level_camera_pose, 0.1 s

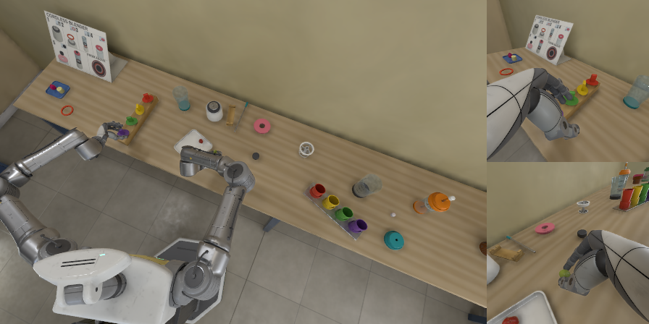R -123 1293 553, 2 75 66, 100 0 -3, 6, tips 16 34 134, 17 65 136, 7 47 74, -11 44 66. L -596 1183 619, 53 77 36, 56 0 -83, 51, tips 13 -17 134, 25 -84 136, 7 -85 136, -11 -85 131. Base. Camera 1365, 2 93 36, 100 -2 0
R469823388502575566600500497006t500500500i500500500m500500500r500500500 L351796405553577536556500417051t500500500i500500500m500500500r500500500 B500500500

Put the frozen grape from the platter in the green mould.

R482821382506575565600500491000t501504499i500497499r500500501
